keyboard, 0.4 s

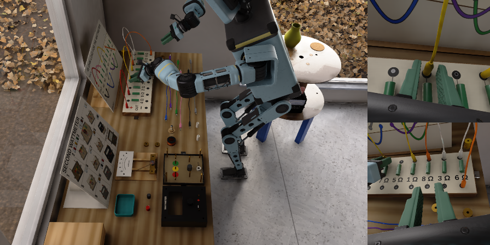R -62 1239 1761, -77 62 -16, -20 0 98, 19. L -235 1365 1566, -79 60 12, 15 0 99, 24. Base. Camera 1420, 3 74 67, 100 -4 0

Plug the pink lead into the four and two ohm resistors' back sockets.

R> d7 r7 s2 i1 q1 l1 L> d50 r23 s51 k10 e8 l8
